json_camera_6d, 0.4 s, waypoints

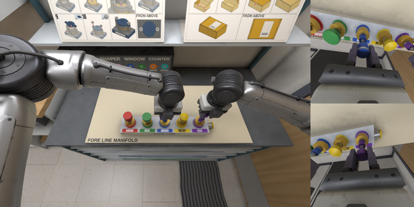R 210 40 505, 0 52 86, 100 0 0, 28. L 44 46 501, 0 52 85, 100 1 -1, 27. Base. Head 0 59. Camera 603, 0 -52 -85
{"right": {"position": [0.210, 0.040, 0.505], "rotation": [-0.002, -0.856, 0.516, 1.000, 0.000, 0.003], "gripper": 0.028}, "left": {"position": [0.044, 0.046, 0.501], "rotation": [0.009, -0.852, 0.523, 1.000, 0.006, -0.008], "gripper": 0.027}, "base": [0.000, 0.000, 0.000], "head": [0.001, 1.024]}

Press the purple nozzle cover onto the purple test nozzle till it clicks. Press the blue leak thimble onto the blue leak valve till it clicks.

{"right": {"position": [0.209, 0.046, 0.513], "rotation": [0.000, -0.856, 0.516, 1.000, 0.001, 0.003], "gripper": 0.000}, "left": {"position": [0.044, 0.052, 0.508], "rotation": [0.009, -0.852, 0.523, 1.000, 0.006, -0.008], "gripper": 0.001}, "base": [0.000, 0.000, 0.000], "head": [0.000, 1.024]}
